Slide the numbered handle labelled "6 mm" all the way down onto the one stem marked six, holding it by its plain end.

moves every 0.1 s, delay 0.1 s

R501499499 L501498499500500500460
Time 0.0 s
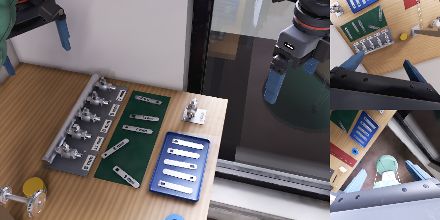C548 R558608361500600500577500564110e676555406 L436609381500600500423500436110e457572256

L501499499500498500460
L502500499500496500460
L504503499500489500460
L505505500500481500460
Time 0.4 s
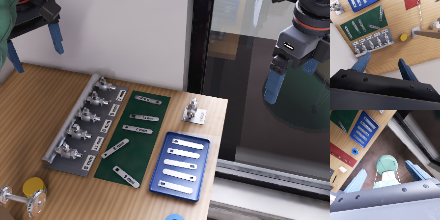C548 R557608361500600500577500564110e676555406 L436609380500600500425500434078e457572256

L507509501500471500469
L509513502500463500500e503499509
L511518502500455500500e504497508
L513522503500450500500e505497509
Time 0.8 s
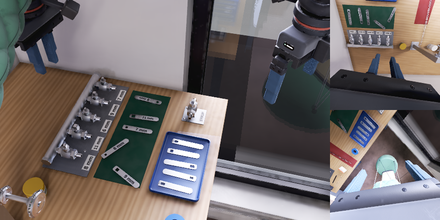C548 R557608361500600500577500564110e676555406 L439614381500600500465500406029e457571256

L514525503500449500500e504499510
L515526503500449500500e504499510
L516529503500447500500e505498511
L516529503500448501500e506498513
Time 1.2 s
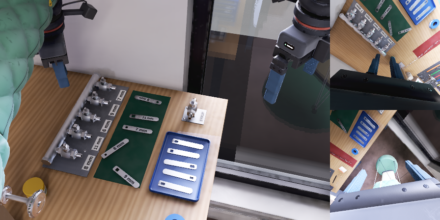C548 R557608361500600500577500564110e676555406 L444626383500600500539500408029e459568256

L516529503500448501500e507497514
L516529503501447500500e508496516
L515529503501448500500e509496517
L516530503500447500500e510496520
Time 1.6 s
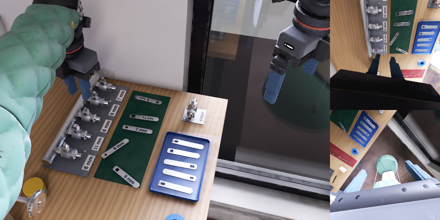C548 R558608361500600500577500564110e675555406 L451639385500600500592500461029e462564258

L515529503500448500500e511496521
L515530504500448500500e512496523
L515531503500447500500e514495525
L516529503500448500500e516495526
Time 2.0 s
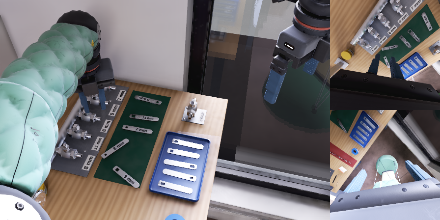C548 R558608361500600500577500564110e675555406 L456651386500600500596500528029e467560264

L516529503501447500500e518495528
L515528503500447501500e520495530
L514527503500448500500e515501529
L514527503500448500500e506510524
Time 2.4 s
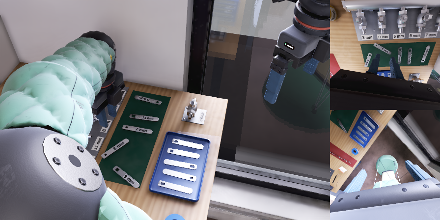C548 R558608362500600500577500564110e676555406 L463664388500600500550500587029e476555273

L511525502500450500500e498516519
L509522501500452500500e496516516
L508519500500458500500e492519512
L507516500500464500500e485525507
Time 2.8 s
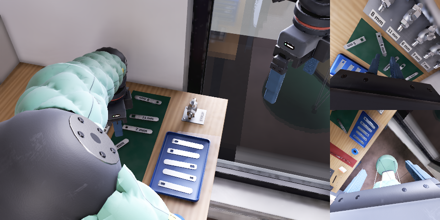C548 R558608362500600500577500564110e675555406 L468677389500600500470500595029e478557279

L505514500500471500500e481527504
L502511499501478500500e483525504
L501509499500486500500e487522504
L501506499500492500500e489520504
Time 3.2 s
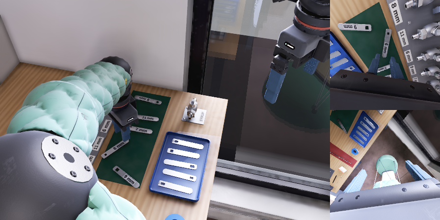C548 R558608362500600500577500564110e676555406 L470683390500600500436500577029e472564279

L501503499e490517504
L500501499e490517503
Le493514503
hold
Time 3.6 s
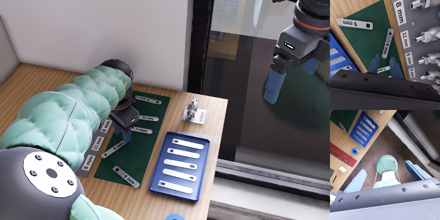C548 R558608362500600500577500564110e676555406 L470685390500600500433500574029e468568278

hold
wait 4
L501498498
L501497498
hold
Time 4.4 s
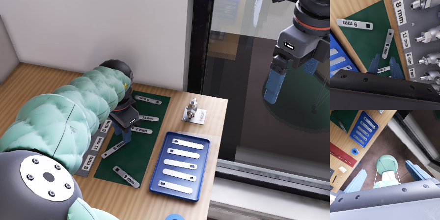C548 R558608362500600500577500564110e676555406 L470685390500600500433500574029e468569277

L500498498
hold
hold
L500501499e496512506
L500506499e492517505
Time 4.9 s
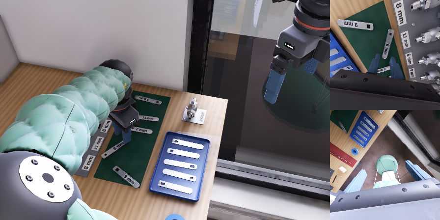C548 R558608362500600500577500564110e676555406 L470684389500600500433500574029e468569277

L500511499e488523505
L500514499e485528504
L500513499e486529503
L500509498e489524503
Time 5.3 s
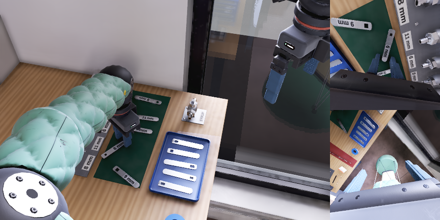C548 R558608362500600500577500564110e676555406 L470690390500600500433500574029e463575277

L501504498e493517503
L501500499500500500471e497511505
L501500499500500500500
hold
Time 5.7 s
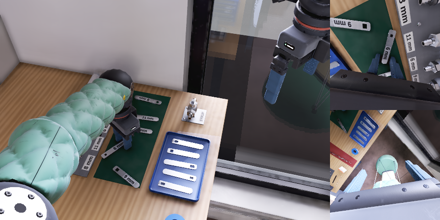C548 R558608361500600500577500564110e676555406 L470692389500600500433500574029e461579276

hold
hold
hold
L501494499e497509503
L501488499e494511499
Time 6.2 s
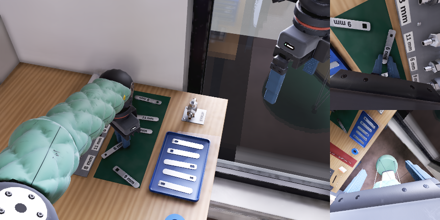C548 R558608362500600500577500564110e676555406 L470692389500600500433500574015e461580276

L500476499e493510495
L500466499500502500500e496503495
L498463503500511500500
L497466508500522500500
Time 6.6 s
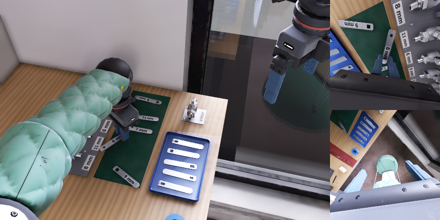C548 R558608362500600500577500564110e676555406 L470683390500600500433500575015e458580272

L495475514501532500500
L493485518501539499500
L492494519500542499500
L492497519500542500500
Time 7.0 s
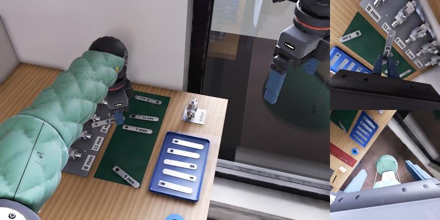C548 R558608362500600500577500564110e675555406 L468673395501600500471500596015e458582273

L494498514501534500500e502517519
L497498509501525500500e502514515
L499497503500513500500
L500498500500505500500
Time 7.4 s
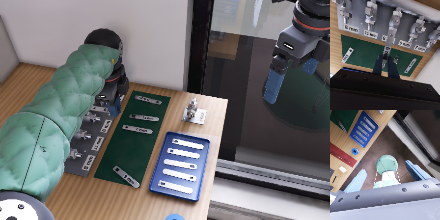C548 R557608362500600500577500564110e676555406 L465672402502600500521500598015e458588278

hold
hold
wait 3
L499499499
L497499500
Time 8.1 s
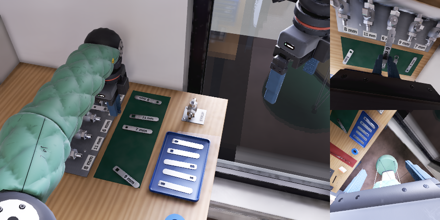C548 R558608362500600500577500564110e676555406 L465672402502600500525500597015e458589278

L493499501
L489499501
L487500502
L488501502
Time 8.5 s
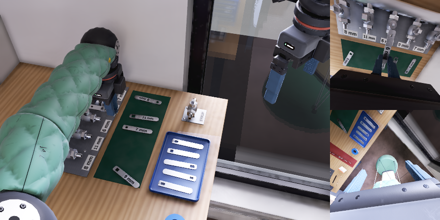C548 R558608362500600500577500564110e676555406 L462672403502600499525500597015e457590279

L490502502
L493502501
L496501500
L499500499
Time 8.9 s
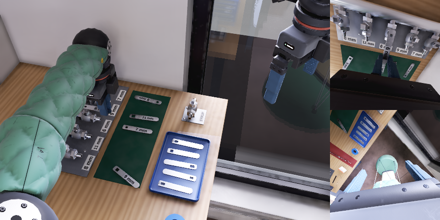C548 R558608362500600500577500564110e676555406 L458674404502600499525500597015e457592280

L500500499
hold
hold
hold
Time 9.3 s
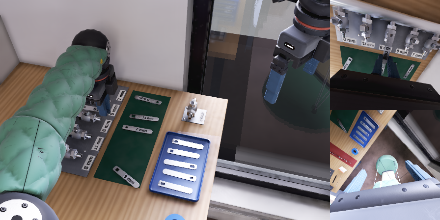C548 R558608362500600500577500564110e676555406 L457675404502600500525500597015e457592280

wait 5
L501499498
hold
hold
L500500499
L501501499
L501502499
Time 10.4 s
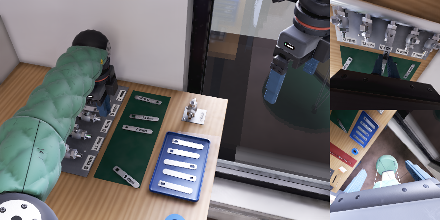C548 R558608362500600500577500564110e676555406 L457675404502600500525500597015e457592280

L500502499
L500502498
L501503498
L500504499
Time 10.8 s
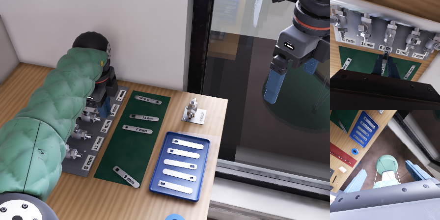C548 R558608362500600500577500564110e676555406 L457676404502600500525500597015e457593280

L500503499
L500502499
hold
hold
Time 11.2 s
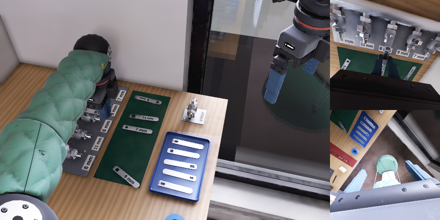C548 R558608362500600500577500564110e676555406 L457678404501600500525500597015e457594280

hold
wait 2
L500500498500500500511
hold
hold
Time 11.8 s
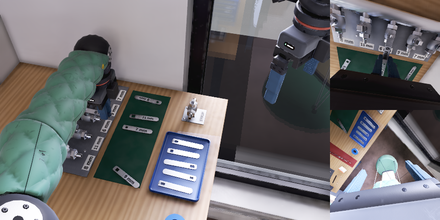C548 R558608362500600500577500564110e676555406 L457678404501600500525500597015e457594280

hold
L501498499
hold
L501494499500500500540
L500487499500500500540
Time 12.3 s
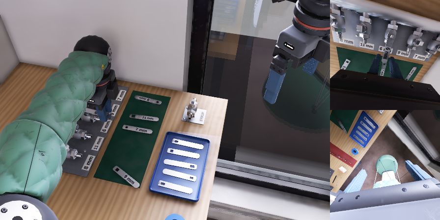C548 R558608362500600500577500564110e676555406 L457679404501600500525500597026e457594280

L503477498500500500540
L508469497500500500540
L512464496500500500540e506487502
L516462495e507485501
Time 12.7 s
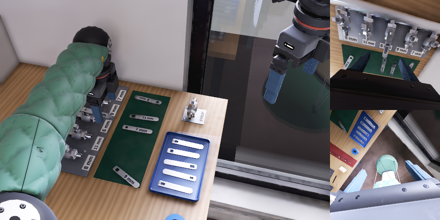C548 R558608362500600500577500564110e676555406 L459671404501600499525500597091e457590279

L517469495e506489502
L514479495e504496504
L509489497e503500505
L504495498
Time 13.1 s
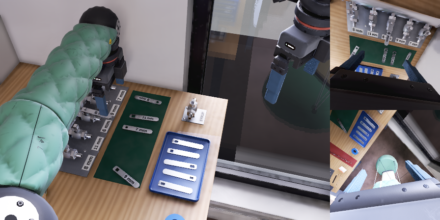C548 R558608361500600500577500564110e676555406 L465658402501600500525500597110e459583277

hold
hold
hold
hold
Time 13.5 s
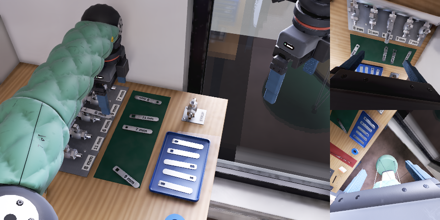C548 R558608362500600500577500564110e676555406 L466657402501600499525500597110e460582276

hold
hold
hold
hold
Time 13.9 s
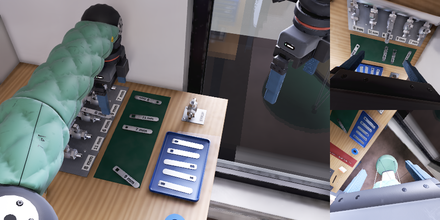C548 R558608362500600500577500564110e676555406 L466657402501600499525500597110e460582276

hold
hold
hold
hold
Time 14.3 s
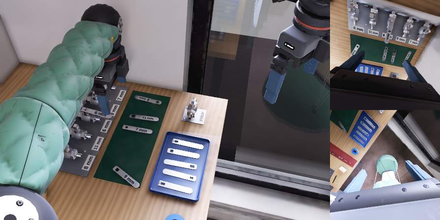C548 R558608362500600500577500564110e676555406 L466657402501600499525500597110e460582276

done
